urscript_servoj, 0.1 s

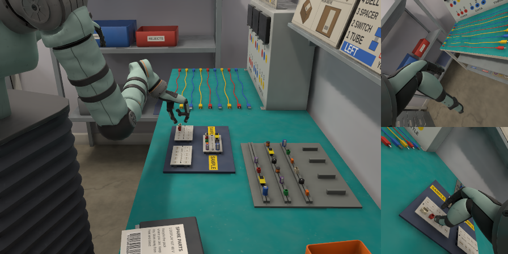R joints 16 11 -13 95 12 -124 124, 449 -308 58, 4 -11 -99, 32 -94 12, 12, tips 13 22 104, 12 56 105, 5 37 62. L joints 49 12 -22 96 53 -123 78, 554 83 255, 0 0 -100, -100 0 0, 81, tips 13 10 103, 18 -89 104, 3 -89 105. Torso joints 309. Base. Camera -493 -743 511, 84 35 -42, 38 -92 -2
servoj([0.2764, 0.1891, -0.2210, 1.6603, 0.2155, -2.1625, 2.1562]) # right
rq_move(218) # right
set_thumb([0.013, 0.022, 0.104]) # right
set_index([0.012, 0.056, 0.105]) # right
set_middle([0.005, 0.037, 0.062]) # right
servoj([0.8512, 0.2178, -0.3755, 1.6713, 0.9216, -2.1428, 1.3575]) # left
rq_move(0) # left
set_thumb([0.013, 0.010, 0.103]) # left
set_index([0.018, -0.089, 0.104]) # left
set_middle([0.003, -0.089, 0.105]) # left
set_torso([0.309])
set_base([0.000, 0.000, 0.0000])

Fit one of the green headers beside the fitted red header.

servoj([0.2598, 0.2617, -0.1678, 1.7093, 0.2869, -2.1604, 2.1031]) # right
rq_move(217) # right
set_thumb([0.012, 0.022, 0.104]) # right
servoj([0.8537, 0.2162, -0.3742, 1.6719, 0.9233, -2.1479, 1.3595]) # left
set_torso([0.308])
set_base([0.000, 0.000, -0.0003])
